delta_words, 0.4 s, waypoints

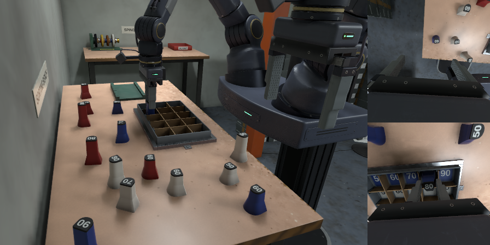R -93 301 817, 0 100 0, -35 0 94, 33. L 177 135 387, 0 100 0, -35 0 94, 110. Base. Camera 364, 2 41 91, 100 -5 0

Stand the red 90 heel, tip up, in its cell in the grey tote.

R up 9 tipaway 0 L right 0 B500500500
